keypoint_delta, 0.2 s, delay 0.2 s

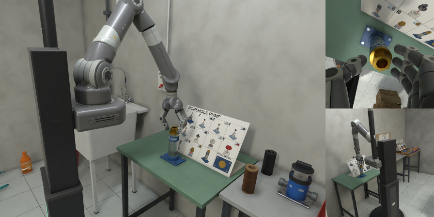R 78 459 1112, 10 99 -4, 91 -11 -40, 56, tips 0 -41 176, 30 38 178, 0 39 179, -30 39 178. Base. Camera 659, 1 30 95, 100 -4 0

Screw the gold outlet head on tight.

R502499484494500455497501592t500500500i500500500m500500500r500500500 B500500500
